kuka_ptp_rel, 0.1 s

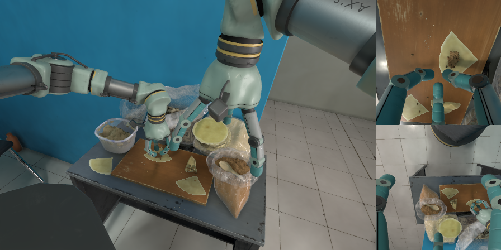R joints 99 5 -78 90 -126 128 131, 449 52 383, 0 0 -100, 0 100 0, 142, tips 0 -82 147, 71 41 147, -71 41 147. L joints 67 52 -86 82 -128 87 76, 519 373 74, 1 0 -100, 35 94 0, 16, tips 0 16 146, 14 -8 147, -14 -8 146. Torso joints 266. Camera 212 -116 616, 55 60 -58, 77 -64 7

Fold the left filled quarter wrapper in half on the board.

L: PTP_REL {A1 -0.62, A2 0.74, A3 0.03, A4 -1.44, A5 0.95, A6 0.02, A7 -1.27}
L: GRIP(16.1)
